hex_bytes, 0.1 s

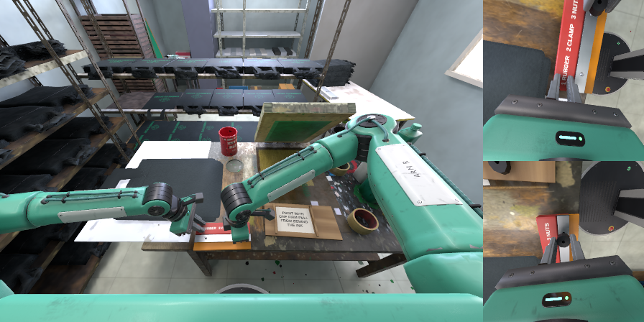R -9 566 214, 1 100 0, 16 0 -99, 27. L -147 587 247, 42 91 1, 1 0 -100, 14. Base. Head 0 45. Camera 623, 0 71 71, 100 0 0

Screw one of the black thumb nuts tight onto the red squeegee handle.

800800800800800800FF9800800800800800800DFB800800800800800
